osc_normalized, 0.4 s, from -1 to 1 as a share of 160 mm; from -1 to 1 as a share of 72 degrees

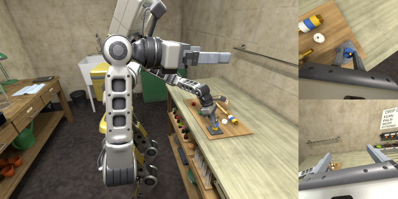R 335 -378 538, 96 26 -13, 27 -96 6, 110. L 521 -49 63, 37 -25 -89, -55 -83 0, 29. Base. Camera 225 -748 627, -9 87 -49, 100 6 -7

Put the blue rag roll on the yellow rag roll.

[0.000, 0.000, 0.000, 0.000, 0.000, 0.000, -1.00, -0.002, 0.002, 0.000, 0.000, 0.000, 0.000, 0.20, 0.000, 0.000, 0.000]
